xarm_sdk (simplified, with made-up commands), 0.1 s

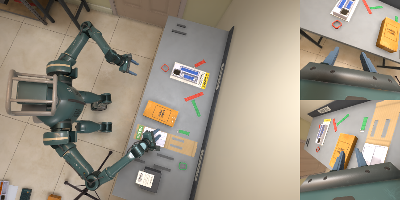R 639 -226 149, 61 41 -68, 16 -90 -40, 32. L 519 216 149, 65 -16 -74, -23 -97 1, 66. Base. Camera 585 -208 1243, 1 18 -98, 100 -7 0
right.set_servo_cartesian([638.9, -225.8, 149.1, -149.6, -38.5, -9.7])
right.set_gripper_position(248)
left.set_servo_cartesian([518.5, 216.5, 148.6, 179.3, -42.0, -12.9])
left.set_gripper_position(508)
base.move(0.0, 0.0, 0.0)

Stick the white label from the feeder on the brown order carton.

right.set_servo_cartesian([617.6, -259.1, 151.6, -143.3, -33.5, -19.6])
left.set_servo_cartesian([518.3, 266.6, 152.5, 179.3, -48.5, -10.1])
